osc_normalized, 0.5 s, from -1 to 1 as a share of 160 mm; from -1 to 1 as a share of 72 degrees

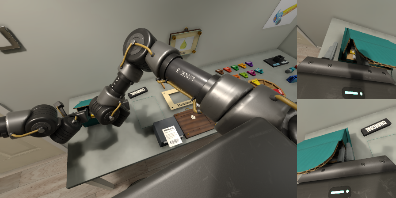R 578 -62 103, 79 -9 -61, -14 -99 -3, 2. L 591 128 108, 78 -9 -62, -9 -100 3, 54. Base. Head -26 52. Camera 118 -33 668, 56 -27 -78, -44 -90 0

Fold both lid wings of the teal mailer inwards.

[-0.003, 0.002, 0.001, -0.002, -0.001, -0.001, 0.99, -0.129, 0.195, 0.116, -0.002, 0.099, -0.033, -1.00, 0.000, 0.000, 0.000, 0.000, 0.000]
